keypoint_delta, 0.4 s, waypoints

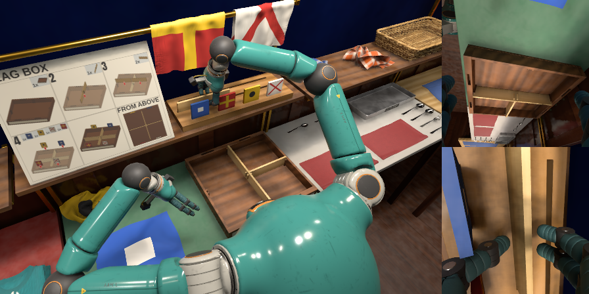R -34 580 805, -19 93 32, -41 -37 83, 29, tips 0 -14 145, 12 32 146, -12 31 147. L -122 771 533, 36 86 36, -65 -5 76, 126, tips 0 75 145, 12 -74 147, -12 -74 147. Base. Camera 1795, 1 71 70, 100 -2 0

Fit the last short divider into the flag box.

R500502500497497507504504493t500510496i500494500m500494500 L500500500i500500500m500500500 B500500500
